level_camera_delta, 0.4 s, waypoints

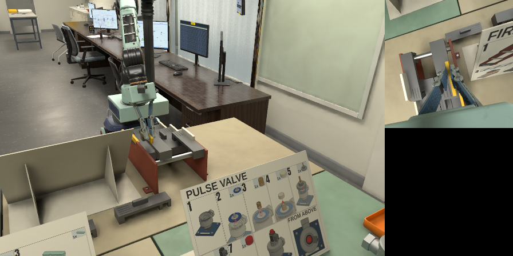R -152 504 1031, 19 94 -27, -87 3 -50, 10. Base. Camera 1557, 1 42 91, 100 -2 0

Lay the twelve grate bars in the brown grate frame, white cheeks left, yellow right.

R494507499499500498490 B500500500
